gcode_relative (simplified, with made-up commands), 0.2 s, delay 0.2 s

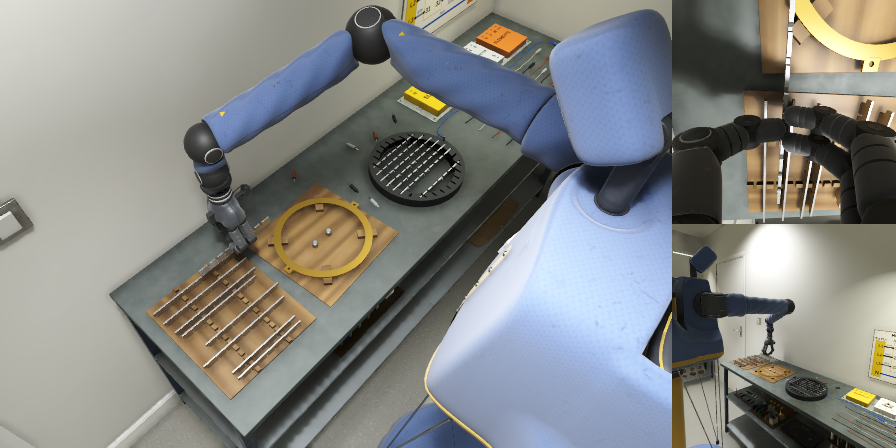R 786 95 90, -8 0 -100, -100 4 8, 0, tips 0 -10 159, 15 9 160, -15 9 160. Camera 45 555 1233, 40 -47 -79, -76 -65 0

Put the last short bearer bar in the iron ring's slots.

G91 G1 X-17.9 Y-44.7 Z0.8
